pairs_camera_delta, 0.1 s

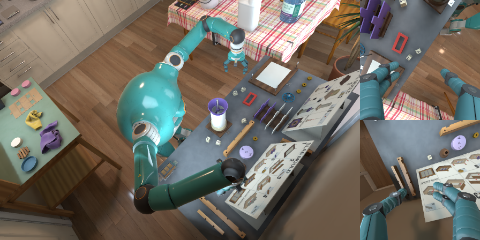R 200 263 816, 18 48 86, 84 -53 12, 53, tips 0 -36 146, 12 35 147, -12 35 147. L 325 -292 1214, 18 50 85, -96 -11 27, 85, tips 0 52 146, 12 -51 147, -12 -51 147. Base. Camera 1173, -18 -49 -85

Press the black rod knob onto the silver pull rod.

R: position x=+3 y=+55 z=-27 rotation rx=-0.2 ry=+1.7 rz=+2.9 grip=+1 thumb thumb_x=+0 thumb_y=+0 thumb_z=+0 index index_x=+0 index_y=+0 index_z=+0 middle middle_x=+0 middle_y=+0 middle_z=+0 | L: grip=+1 thumb thumb_x=+0 thumb_y=+0 thumb_z=+0 index index_x=+0 index_y=+0 index_z=+0 middle middle_x=+0 middle_y=-1 middle_z=+0
